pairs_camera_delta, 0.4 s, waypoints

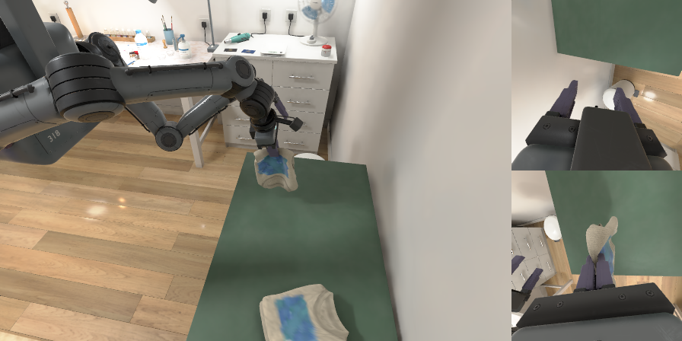R 56 -59 801, 25 52 82, -14 85 -50, 8. L 81 -199 1021, 57 71 42, -76 26 59, 69. Base. Camera 715, -1 -73 -69

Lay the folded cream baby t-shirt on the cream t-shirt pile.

R: position x=+5 y=-4 z=-31 rotation rx=-11.5 ry=-7.4 rz=-8.6 grip=-2 | L: position x=+0 y=+0 z=+0
